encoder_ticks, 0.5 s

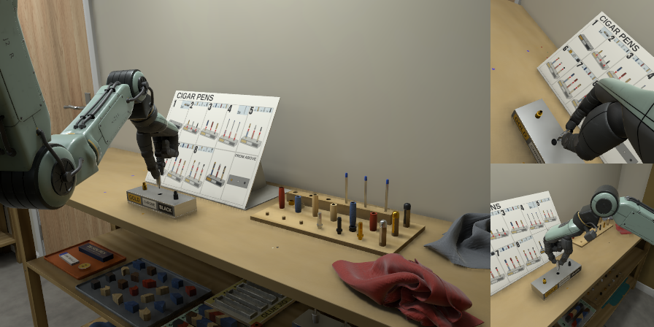R joints -51 7 106 -3 -74 4, 421 434 102, 4 3 -100, 69 73 5, 0, tips 19 43 148, 22 69 150, 8 54 76, -14 51 68. Torso joints 766. Camera 134 -702 414, 41 88 -26, 90 -43 -4
1469,2132,3260,2014,1204,2093,0,19,43,148,22,69,150,8,54,76,-14,51,68,766

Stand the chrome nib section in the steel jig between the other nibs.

1467,2115,3236,2011,1256,2097,0,21,52,146,23,60,147,8,53,76,-14,52,67,766
